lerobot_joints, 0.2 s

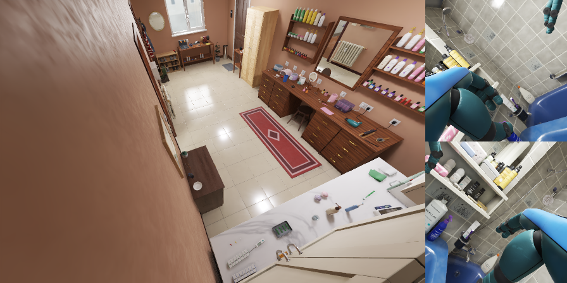R joints 14 2 -2 134 15 -78 -5, 552 -121 285, 51 18 -84, 79 29 54, 96, tips 15 -12 123, 21 106 124, 4 106 125. L joints 14 8 -4 134 16 -76 0, 553 120 286, 51 -19 -84, -79 28 -54, 33, tips 15 -23 124, 21 -71 125, 4 -71 125. Torso joints 775. Base. Camera 835 1998 1570, -57 -27 -77, -36 93 -6
{"right_j1.pos": 13.7, "right_j2.pos": 2.3, "right_j3.pos": -1.8, "right_j4.pos": 134.3, "right_j5.pos": 15.1, "right_j6.pos": -77.8, "right_j7.pos": -5.4, "right_grip.pos": 100, "right_thumb_x.pos": 15.1, "right_thumb_y.pos": -12.1, "right_thumb_z.pos": 123.1, "right_index_x.pos": 21.2, "right_index_y.pos": 105.7, "right_index_z.pos": 124.2, "right_middle_x.pos": 4.0, "right_middle_y.pos": 106.4, "right_middle_z.pos": 125.3, "left_j1.pos": 13.9, "left_j2.pos": 7.7, "left_j3.pos": -3.9, "left_j4.pos": 134.3, "left_j5.pos": 16.4, "left_j6.pos": -76.0, "left_j7.pos": -0.2, "left_grip.pos": 34, "left_thumb_x.pos": 15.2, "left_thumb_y.pos": -23.1, "left_thumb_z.pos": 124.1, "left_index_x.pos": 21.1, "left_index_y.pos": -70.5, "left_index_z.pos": 124.9, "left_middle_x.pos": 4.2, "left_middle_y.pos": -71.1, "left_middle_z.pos": 124.9, "t1.pos": 774.8, "forward.pos": 0.0, "left.pos": 0.0, "turn_left.pos": 0.0}

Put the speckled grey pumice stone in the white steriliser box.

{"right_j1.pos": 13.6, "right_j2.pos": 2.3, "right_j3.pos": -1.9, "right_j4.pos": 134.6, "right_j5.pos": 15.0, "right_j6.pos": -78.0, "right_j7.pos": -5.3, "right_grip.pos": 100, "right_thumb_x.pos": 15.0, "right_thumb_y.pos": -12.0, "right_thumb_z.pos": 123.1, "right_index_x.pos": 21.2, "right_index_y.pos": 105.6, "right_index_z.pos": 124.3, "right_middle_x.pos": 4.0, "right_middle_y.pos": 106.3, "right_middle_z.pos": 125.3, "left_j1.pos": 13.8, "left_j2.pos": 7.7, "left_j3.pos": -3.9, "left_j4.pos": 134.6, "left_j5.pos": 16.4, "left_j6.pos": -76.1, "left_j7.pos": -0.2, "left_grip.pos": 34, "left_thumb_x.pos": 15.1, "left_thumb_y.pos": -23.3, "left_thumb_z.pos": 124.0, "left_index_x.pos": 21.1, "left_index_y.pos": -70.6, "left_index_z.pos": 124.9, "left_middle_x.pos": 4.2, "left_middle_y.pos": -71.4, "left_middle_z.pos": 124.7, "t1.pos": 774.8, "forward.pos": 17.9, "left.pos": -5.4, "turn_left.pos": 6.2}
